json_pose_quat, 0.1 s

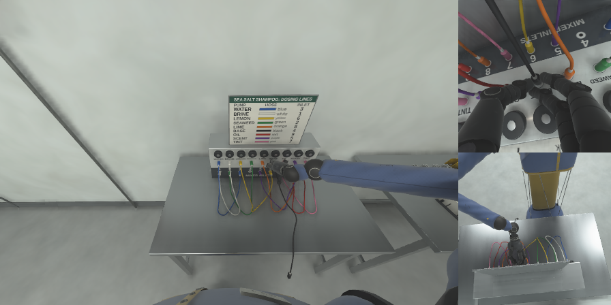R 775 -303 1040, 78 -3 -63, 24 94 25, 0, tips 0 -12 176, 15 18 179, -15 -1 175. Base. Camera 139 -10 1746, 73 -1 -68, -1 -100 0
{"arm": {"position": [0.775, -0.303, 1.040], "rotation": [0.425, 0.162, 0.888, 0.061], "gripper": 0.000, "thumb": [0.000, -0.012, 0.176], "index": [0.015, 0.018, 0.179], "middle": [-0.015, -0.001, 0.175]}, "base": [0.000, 0.000, 0.000]}

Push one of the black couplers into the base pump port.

{"arm": {"position": [0.780, -0.304, 1.040], "thumb": [0.000, -0.003, 0.172], "index": [0.015, 0.006, 0.174], "middle": [-0.015, -0.003, 0.175]}}
